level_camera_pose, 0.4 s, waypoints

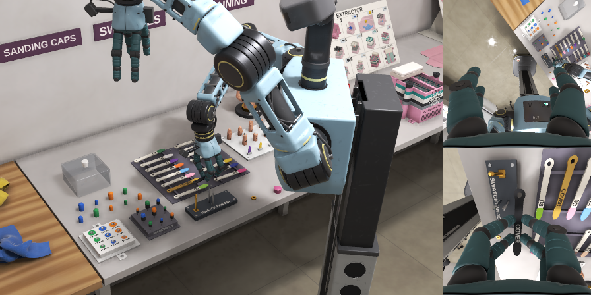R -4 1075 1491, 14 99 -1, -58 9 81, 7, tips 19 -9 131, 19 14 131, -19 12 131, -19 -11 130. L -175 545 1158, 0 100 0, 8 0 100, 112, tips 19 66 131, 19 -66 131, -19 -66 131, -19 66 131. Base. Camera 1168, 2 55 84, 100 -3 0
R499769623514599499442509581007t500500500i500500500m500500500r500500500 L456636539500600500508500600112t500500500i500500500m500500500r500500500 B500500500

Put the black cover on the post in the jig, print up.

R499769611520598497443514581000t500510496i500483493m500485493r500514494
